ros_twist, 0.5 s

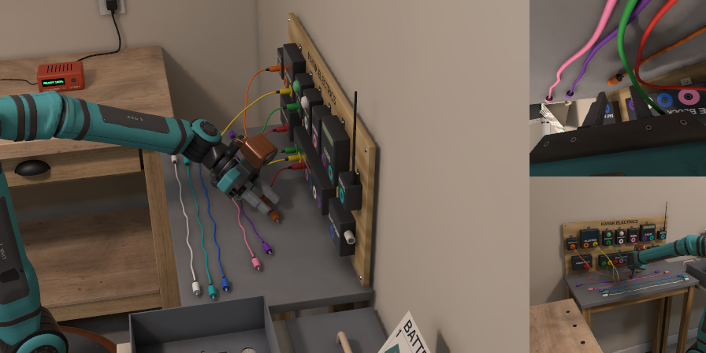R 626 192 40, 74 -36 -57, 43 90 0, 41. Camera 698 -1391 1088, -4 85 -52, 100 3 -3

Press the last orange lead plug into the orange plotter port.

twist: {linear: {x: 0.012, y: -0.007, z: -0.020}, angular: {x: 0.00, y: 0.00, z: 0.00}}
gripper: {position: 0.041}
